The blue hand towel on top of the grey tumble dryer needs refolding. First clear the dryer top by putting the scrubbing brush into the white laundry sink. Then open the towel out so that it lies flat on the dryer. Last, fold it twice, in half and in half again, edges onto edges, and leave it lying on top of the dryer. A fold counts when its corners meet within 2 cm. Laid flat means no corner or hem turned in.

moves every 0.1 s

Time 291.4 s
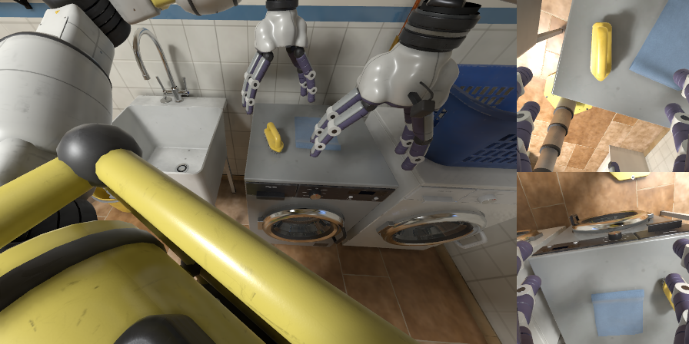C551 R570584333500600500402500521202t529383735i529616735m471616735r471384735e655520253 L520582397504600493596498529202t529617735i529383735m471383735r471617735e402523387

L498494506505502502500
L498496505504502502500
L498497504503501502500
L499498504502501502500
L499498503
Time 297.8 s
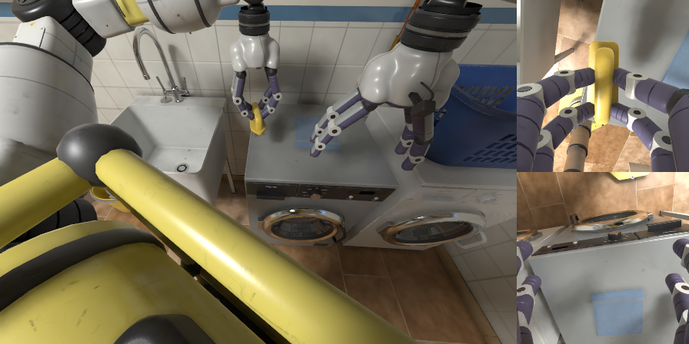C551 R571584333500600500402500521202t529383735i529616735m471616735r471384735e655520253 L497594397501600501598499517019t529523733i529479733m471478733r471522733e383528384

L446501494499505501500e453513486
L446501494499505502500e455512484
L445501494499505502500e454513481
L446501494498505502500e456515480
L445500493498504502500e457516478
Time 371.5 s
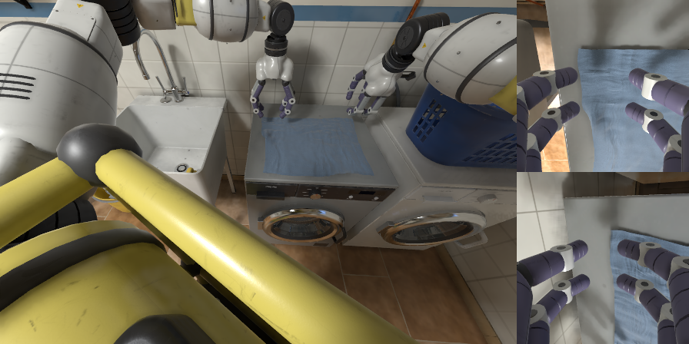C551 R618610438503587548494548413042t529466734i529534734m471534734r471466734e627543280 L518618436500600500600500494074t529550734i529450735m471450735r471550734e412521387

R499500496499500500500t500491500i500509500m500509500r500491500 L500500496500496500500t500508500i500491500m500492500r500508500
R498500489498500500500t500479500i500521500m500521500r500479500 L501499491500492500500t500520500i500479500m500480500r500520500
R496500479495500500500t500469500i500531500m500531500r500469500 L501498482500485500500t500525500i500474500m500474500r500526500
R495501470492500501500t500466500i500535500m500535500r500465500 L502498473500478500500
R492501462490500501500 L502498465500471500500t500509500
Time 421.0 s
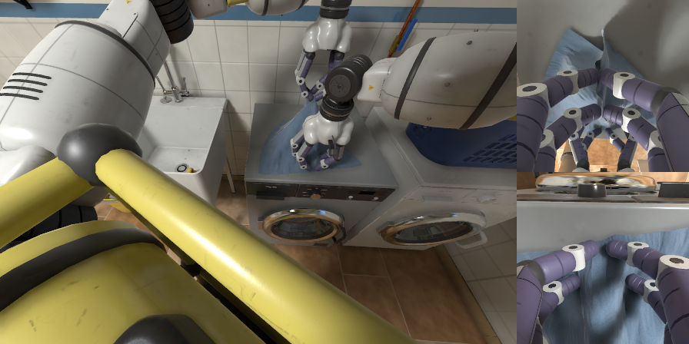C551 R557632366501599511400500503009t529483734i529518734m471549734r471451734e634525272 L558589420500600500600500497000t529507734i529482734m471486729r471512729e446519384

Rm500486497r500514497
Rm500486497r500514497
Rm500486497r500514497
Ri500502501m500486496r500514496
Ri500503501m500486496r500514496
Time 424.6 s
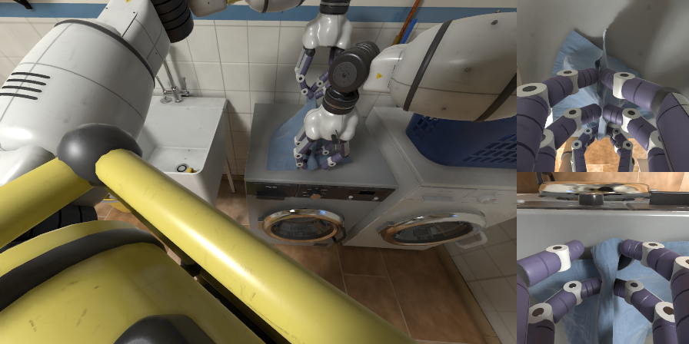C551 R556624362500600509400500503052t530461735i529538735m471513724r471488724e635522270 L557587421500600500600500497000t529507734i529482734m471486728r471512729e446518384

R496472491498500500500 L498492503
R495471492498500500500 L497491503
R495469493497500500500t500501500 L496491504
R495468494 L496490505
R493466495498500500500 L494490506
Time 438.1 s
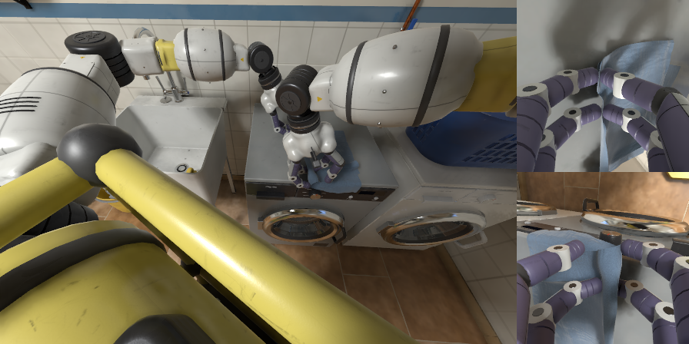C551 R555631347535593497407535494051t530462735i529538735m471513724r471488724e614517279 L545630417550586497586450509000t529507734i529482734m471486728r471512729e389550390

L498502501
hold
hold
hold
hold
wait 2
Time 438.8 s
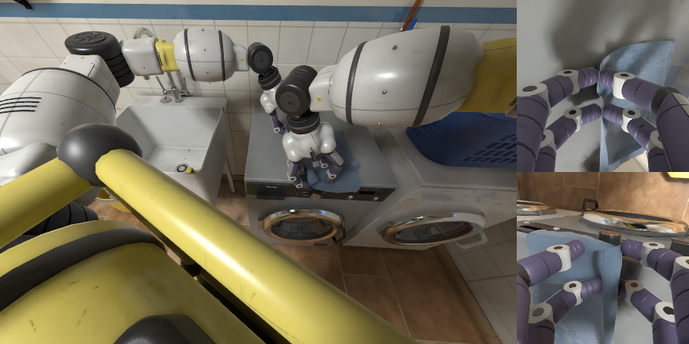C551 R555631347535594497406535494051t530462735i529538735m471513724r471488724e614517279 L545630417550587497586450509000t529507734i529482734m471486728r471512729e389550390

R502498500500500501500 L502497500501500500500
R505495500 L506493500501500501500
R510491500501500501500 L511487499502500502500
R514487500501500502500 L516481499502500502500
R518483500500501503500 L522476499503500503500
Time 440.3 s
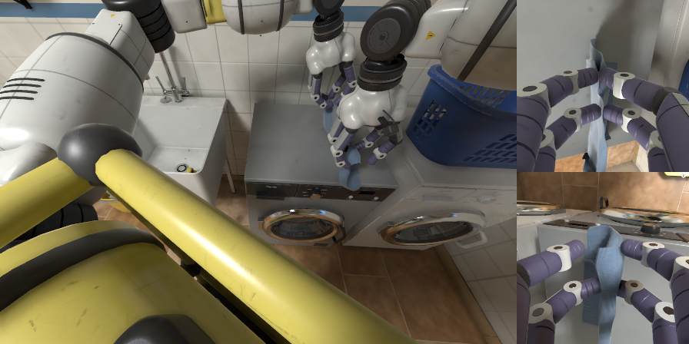C551 R584603348522598499402522498051t530462735i529538735m471513724r471488724e640509260 L579592417537592510593462501000t529507734i529482734m471486728r471512729e430525389

R523478502501501501500e510490486 L527474502502500501500
R523478503501501501500 L527475503503500501500
R523478503 L527475502
R522479503500500501500 L526476502503501500500
R522478504501501501500 L526476503503501500500
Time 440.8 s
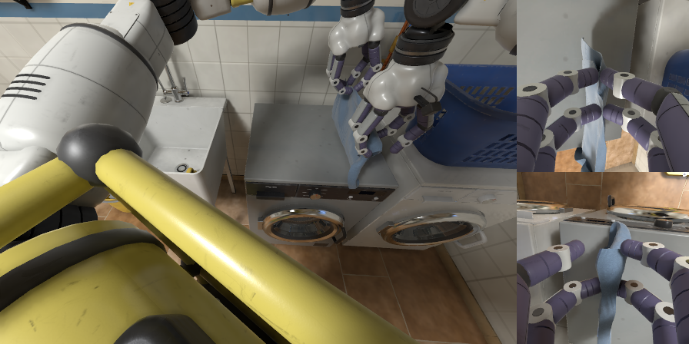C551 R596592349519598500402519499051t530462735i529538735m471513724r471488724e646505253 L593579419535593512593464499000t529507734i529482734m471486728r471512729e448519384

R523478503501501501500 L527475503503500501500
R522478502501501501500 L527476502503500501500
R519481502 L523479503
R516484502500500501500 L520482503
R511489502 L514487502502500500500
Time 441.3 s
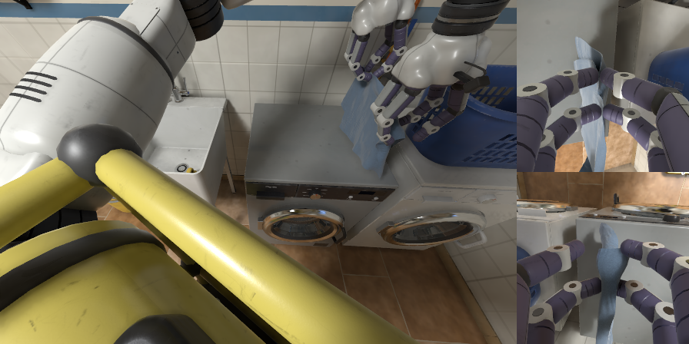C551 R606581350516599500401516500051t530462735i529538735m471513724r471488724e650503248 L606567420534593513594466498000t529507734i529482734m471486728r471512729e466515377

R507493501 L509492501
R503497501501501499500 L504496501502500499500
R500500500 L500499500
R497503500 L495503500
R493507500500499500500 L491507500e488499506
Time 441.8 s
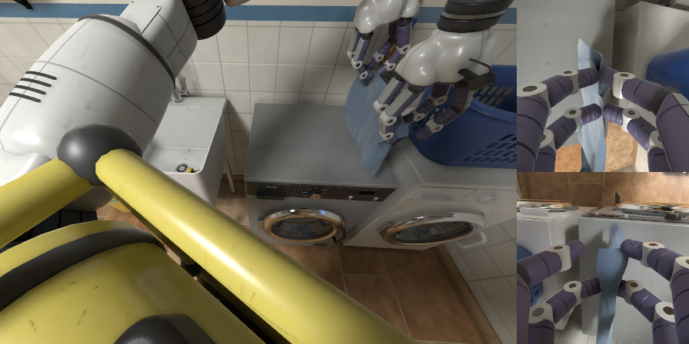C551 R607581351517599501401517500051t530462735i529538735m471513724r471488724e650503247 L606567420534593515594466497000t529507734i529482734m471486728r471512729e467514376

R486512500 L484513501500499500500e480501508
R481517500 L477518501499499499500e472503513
R478520500499499500500 L473522501499499499500
R478520500499498500500 L472521501498499499500
R479521499 L473522500498499500500
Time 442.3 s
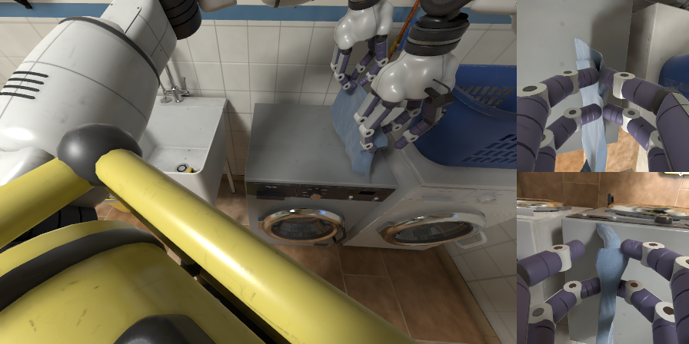C551 R596591351517599500401517498051t530462735i529538735m471513724r471488724e647506252 L594577420535592516594465499000t529507734i529482734m471486728r471512729e452516382

R479520499500499499500 L474522500498499500500
R479520500 L474523500497499499500
R478521500500498500500 L473523501497499499500
R479521500500498500500 L473523501
R479520500 L474523500498499500500
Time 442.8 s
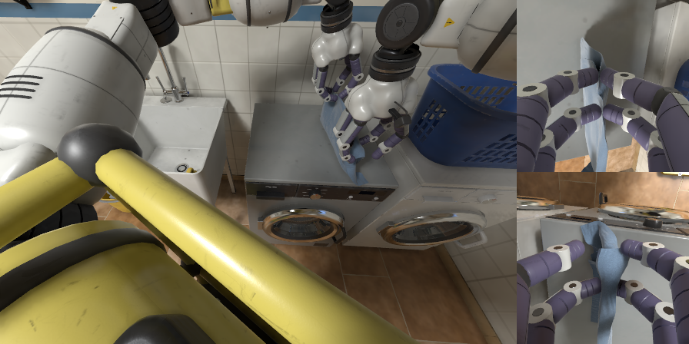C551 R585602351519598500402519496051t530462735i529538735m471513724r471488724e643509258 L579589420536592515593463502000t529507734i529482734m471486728r471512729e435522387

R479519500500499500500 L474523500498499499500
R479520500500498499500 L474523501497499499500
R480520500 L474522501497499500500
R480519499500499500500 L474522501497499500500
R481518499499499500500 L476523500498499500500e476509502
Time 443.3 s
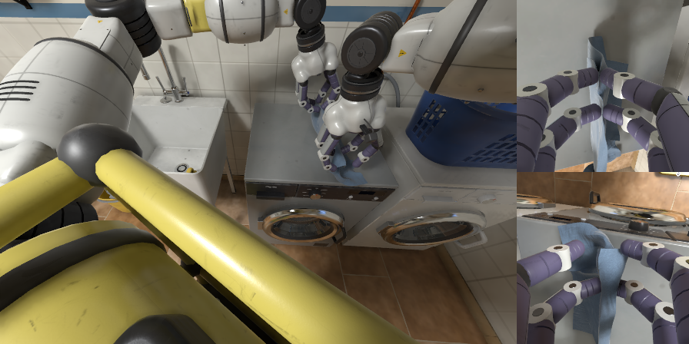C551 R574613351520598500402520493051t530462735i529538735m471513724r471488724e637513265 L566602420538592512592461506000t529507734i529482734m471486728r471512729e419529390

R482517500500498499500e487503510 L476523501497499500500e478509502
R482516500500498499500 L476522501497499500500
R482515500 L476522501497499500500
R481516500500499500500 L477523500497499500500
R483516500500498499500 L478523501496499501500
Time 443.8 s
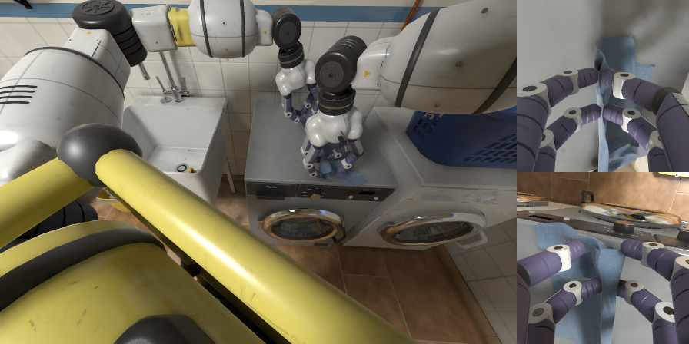C551 R564622351522597500403522491051t530462735i529538735m471513724r471488724e629515270 L553614420538592509592461509000t529507734i529482734m471486728r471512729e406535391

R483514500 L477522501496499501500
R483513500500499500500 L478520500497499500500
R483512500500499500500 L479520500497499500500
R484511500 L481518501497500500500
R485508500500499500500 L483516501497500500500e489507499
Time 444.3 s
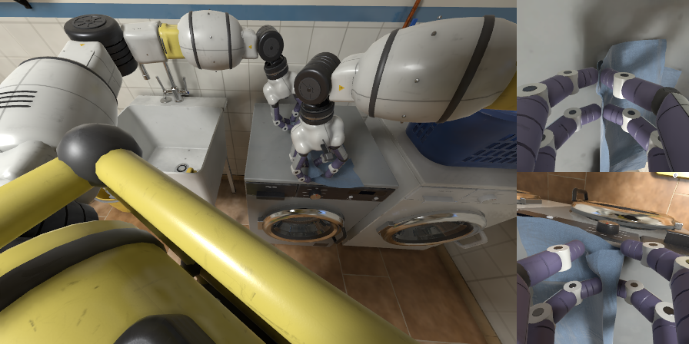C551 R555629351524597500403524489051t530462735i529538735m471513724r471488724e623518276 L542625420538592504591462513000t529507734i529482734m471486728r471512729e396542391

R485507499 L484515501497500501500e488504498
R488505499 L487512500
R491504500 L490509500498500500500
L494504501
L498501501
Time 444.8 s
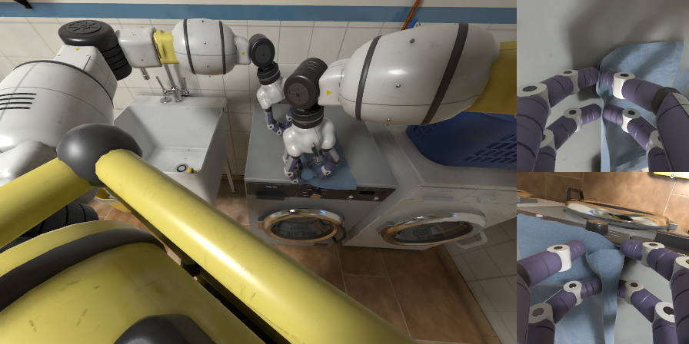C551 R550631351524597500404524488051t530462735i529538735m471513724r471488724e619520278 L536630420538592501591462514000t529507734i529482734m471486728r471512729e390544390

hold
R500500499 L501499500500500501500
hold
hold
R500500500
hold
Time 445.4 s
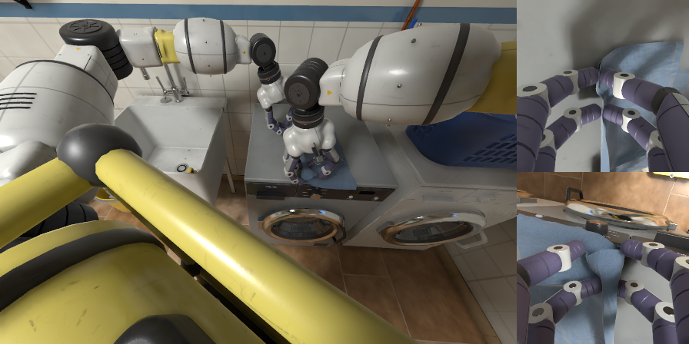C551 R550631351524597500403523488051t530462735i529538735m471513724r471488724e619520278 L536630420537593501592463514000t529507734i529482734m471486728r471512729e391544390

Rt500505500i500495500m500519510r500481511 Lt500475487i500537482m500516493r500482492
Lt500490493i500522490m500506498r500494497
Rt500501500i500499500m500516509r500483510 Lt500513499i500499498m500490504r500511504
Rt500502500i500498500m500508503r500491503 Lt500523500i500486500m500481506r500520506
Ri500498500 Lt500526501i500481501m500479506r500522506
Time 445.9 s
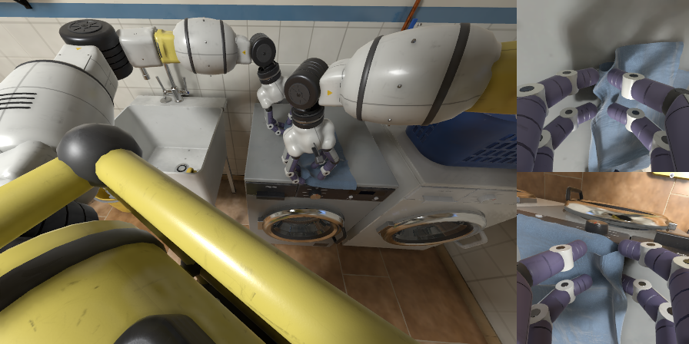C551 R550631351524597500403523488043t530466735i529535735m471531735r471469735e619520278 L536630421537593501592463514021t529524734i529477733m471475733r471524733e391544390

Lt500517501i500484502m500488503r500514503
Lt500505501i500494501r500505501
hold
hold
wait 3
R496500500500500503500t500495500i500505500m500505500r500495500 L497501500499500504500t500505500i500496500m500495500r500504500
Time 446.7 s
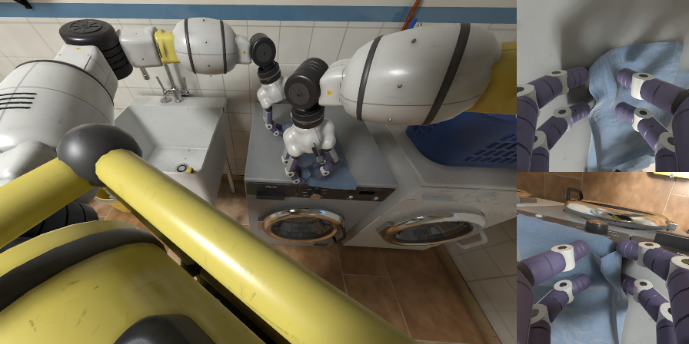C551 R550631351524597500403523488040t530467735i529533735m471533735r471467735e619520278 L536630420537593501592463514041t529533735i529467735m471467735r471533735e391544390

R492500500499500507500 L494500499499501508500
R489501500499500510500 L492500499499501511500i500496500
R485501499499500512500 L489500499499501514500
R480501499500500511500 L488499499500502515500
R477500499500500508500 L489497499501503515500
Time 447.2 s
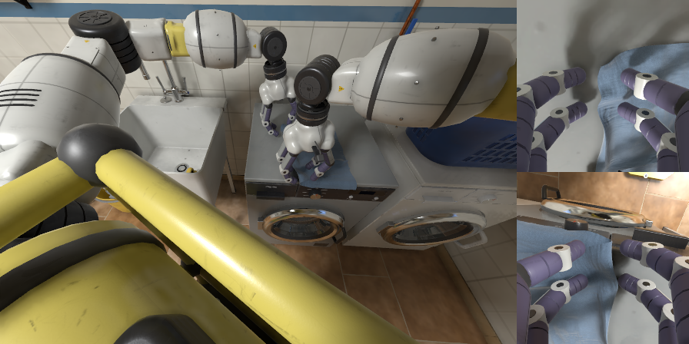C551 R542631351507600499401507488050t530462735i529538735m471537735r471463735e625525277 L531630420519598499598481512050t529538735i529462735m471462735r471537735e401539391

R474496499500499506500 L490493499501504515500
R475490500500497505500 L492489500501506514500
R487477502500491503500 L500478502501510510500
R499464504501485501500 L508467503501514505500
R512461507501478501500 L517466504501520502500e524483497
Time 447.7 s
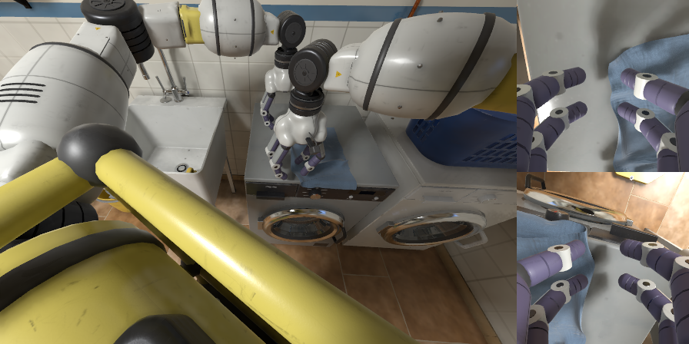C551 R533621351501600500403501475050t530462735i529538735m471537735r471463735e623524277 L528620421501600499600499496050t529538735i529462735m471462735r471537735e414532391

R523470508500473501500 L523474505501525501500
R533484511499470501500 L529486507501527501500
R537495511499469500500 L530496506500528501500
R539501511500468499500 L531501506500529500500
R541504512500468499500 L532504506501529500500
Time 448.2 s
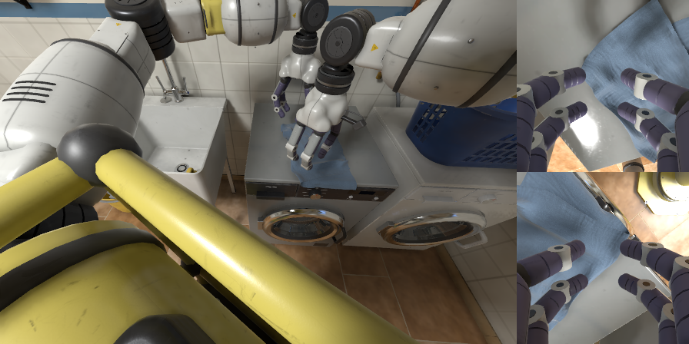C551 R549613357500600500432500426050t530462735i529538735m471537735r471463735e633527273 L543613424500600498585500447050t529538735i529462735m471462735r471537735e430531390

R541505512500469499500 L532505505502529500500
R541505511501469500500 L532505506502529499500
R540504510501469500500 L531504506501529499500e532505496
R539504511501470499500 L531504506501528499500e532503494
R537504511501471499500 L530504505502527499500
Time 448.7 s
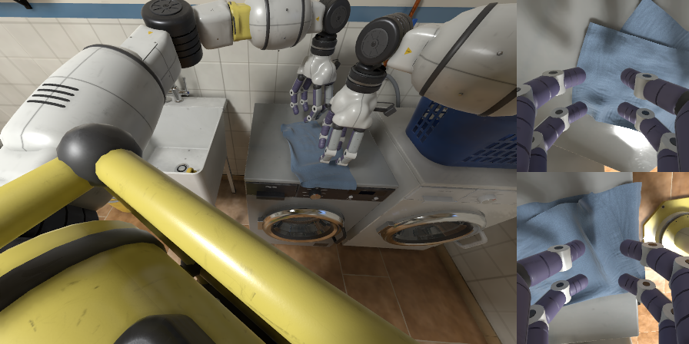C551 R571615363499600499486499401050t530462735i529538735m471537735r471463735e643535269 L560615427499600498543499410050t529538735i529462735m471462735r471537735e450534388

R533504509501475499500 L525505505502523499500
R523503506501483498500 L518503504502516499500
R513502503501490498500 L510501502502510499500
R505500502501495499500 L504500501
L501500501501501500500
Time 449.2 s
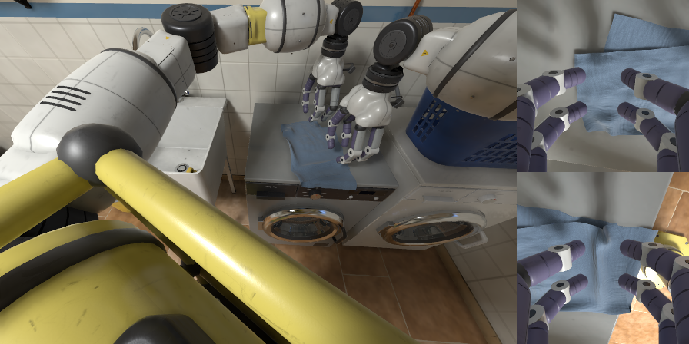C551 R582616366499600500517500401050t530462735i529538735m471537735r471463735e647538267 L569616428500600500516500401050t529538735i529462735m471462735r471537735e459537386

R500500500
hold
R500501500 L500501500
R499504500 L500504500500499499500
R497509501 L500509500
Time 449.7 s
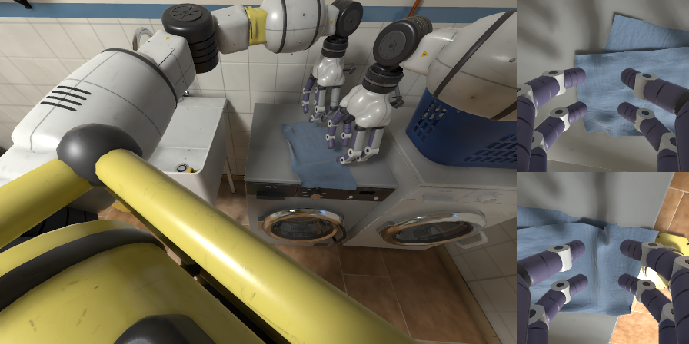C551 R582617366500600500517500401050t530462735i529538735m471537735r471463735e647538267 L569617428500600500517500401050t529538735i529462735m471462735r471537735e459537386

R493518502500500499500 L500518500500498500500
R490525502 L500525500500498500500
R490529502 L500529500500498499500
R493527502500501500500 L500527501500498499500
R496519500 L500520500
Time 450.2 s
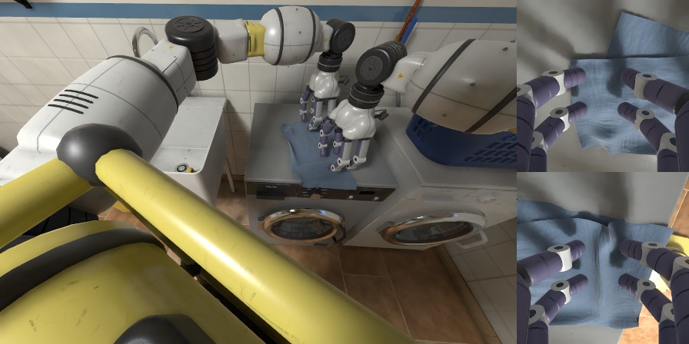C551 R578629367501600500516500401050t530462735i529538735m471537735r471463735e644544270 L569630429500600500520500402050t529538735i529462735m471462735r471537735e458543388

R499513499 L500512500
R500506500 L500505500
hold
hold
Rr500499500 Lt501500500
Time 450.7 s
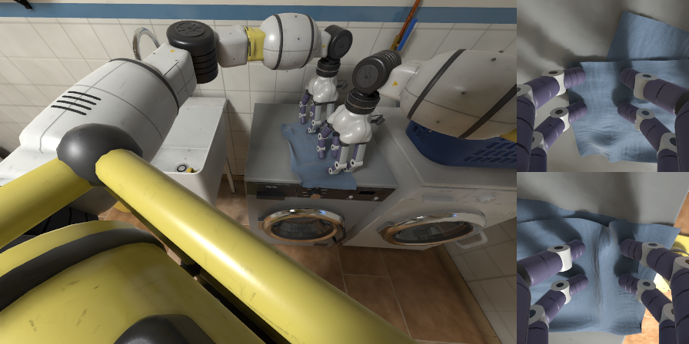C551 R578632367501600500516500401050t530462735i529538735m471538735r471463735e645545270 L569633429501600500520500402050t529538735i529462735m471462735r471537735e458545388

Lr500501500
L500502500
Rr500499500 L500503500
hold
R500503500 Lt500501500r500501500
Rm500501500
Rr500499500
Lt500501500r500502500
hold
Rt500505500i500495500m500496500r500504500 Lt500496500i500505500m500505500r500496500
R499502502 L500503499
R499502504t500505500 L501503497t500496500i500505500m500505500
R499503504t500506500i500495500m500496500r500504500 L501503496t500495500i500505500m500505500r500495500
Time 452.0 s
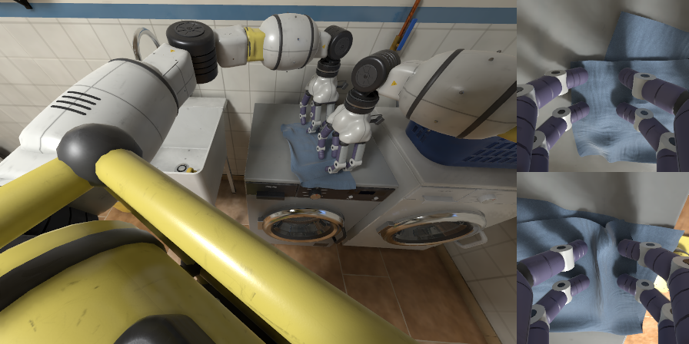C551 R578633367501600500516500401042t530467735i529534735m471535734r471466734e644546271 L569633428501600500520500402042t530534734i529466735m471466735r471534734e458545388

R499503504t500505500i500495500m500496500r500504500 L501503496t500496500i500505500m500505500r500495500
R499503505t500505500i500495500r500504501 L501503496t500496500i500505500m500505500r500496500
R499503505t500506500i500495500m500496501r500504501 L500503496t500496500i500505500m500505500r500496500
R499502505t500505500i500495500m500496501r500504501 L501504495t500496501i500505500m500505500r500496501
R500503505t500505500i500495500m500495500r500504500 L501503495t500497501i500505500m500506500r500496501
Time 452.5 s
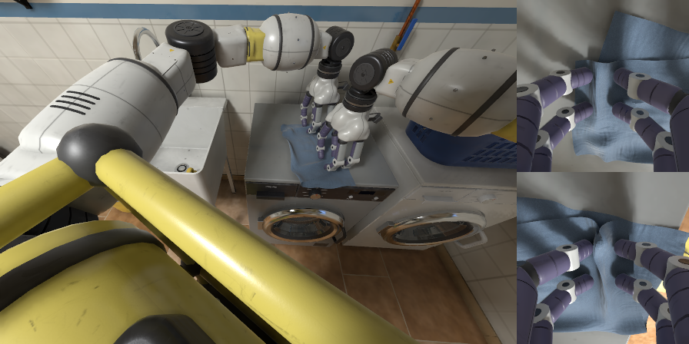C551 R577632370501600500516499401028t530474735i529528735m471532735r471472735e642546272 L570633426501600501520500402028t530526734i529473735m471472735r471527734e457544388

R500503505t500506500i500495500m500494500r500505500 L501503495t500497501i500505500m500506500r500496501
R500503505t500505500i500495500m500498500r500505500 L501504496t500496500i500505500m500506499r500495500
R499503505t500506500i500494500r500505500 L501504495t500496500i500505500m500502499r500494500
R499503505t500506499i500494499r500505500 L501504495t500496500i500505500r500494499
R499503504t500507499i500498499r500505500 L500503497t500496500i500505500r500494499
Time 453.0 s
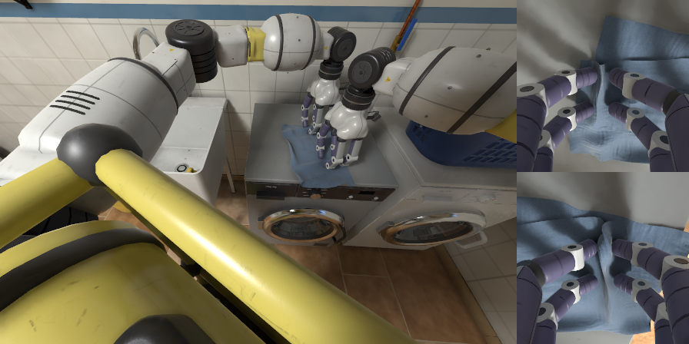C551 R577632372501600499516499401018t530481735i529525736m471530735r471479734e640546273 L570633423500600501520501402014t529520734i529480735m471473735r471521735e457544388

Rt500507499r500505500 Lt500496501i500505500r500494500
R500503501t500501499r500505500 Lt500496501i500506500r500495500
Ri500498499r500505500 Lt500495500i500506499r500495500
Rr500505500 Lt500494500i500507499m500501500r500494500
Rr500505500 Lt500498499i500507499
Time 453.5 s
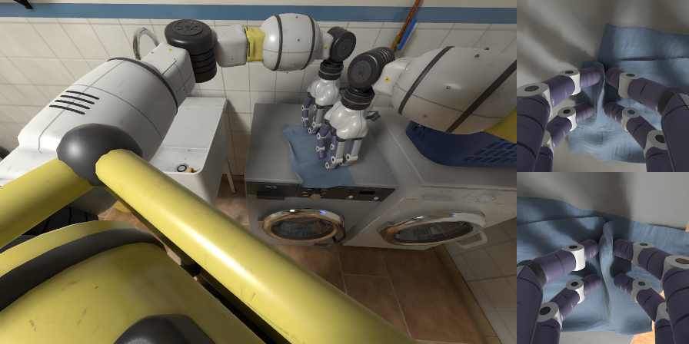C551 R577632372501600499516499401018t530482735i529526735m471530735r471486735e640546274 L570632423501600500520500402006t529515735i529483736m471474735r471514735e457544388

Ri500499500r500506500 Li500503499r500494500
Rr500506500 Lr500493499
Rr500506500 Lr500493499
Rt500503499i500494498m500494498r500506498 Lt500495498i500509496m500507497r500493496
Rt500513495i500480493m500480493r500518491 Lt500486494i500523490m500521492r500481490
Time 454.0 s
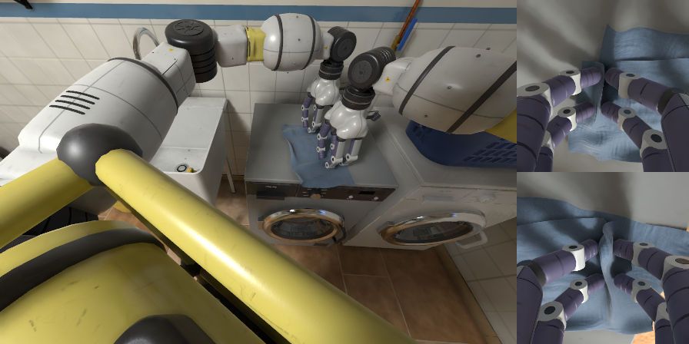C551 R577632372500600500516500401018t530482735i529526735m471530735r471491735e640546273 L570632423501600500520500402004t529515735i529485735m471475735r471509735e457544388

Rt500522490i500468486m500467487r500530483 Lt500478489i500535483m500533486r500470483
Rt500524488i500465484m500467486r500531482 Lt500476489i500537481m500532486r500469483
Ri500471487 Li500536481
Rt500520490
Lr500470483
hold
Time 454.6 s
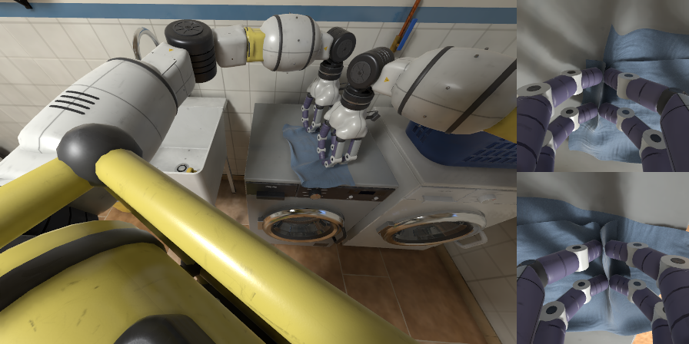C551 R577633372501600500516500401001t530488732i529515730m471522732r471497732e640546274 L570633423501600500520500402000t529512734i529487734m471480732r471505732e457544388

R501501501 L500499500
R501500500 L500494500
R501498500 L500487500
R500496500 L500481500
R500496501 L500482500
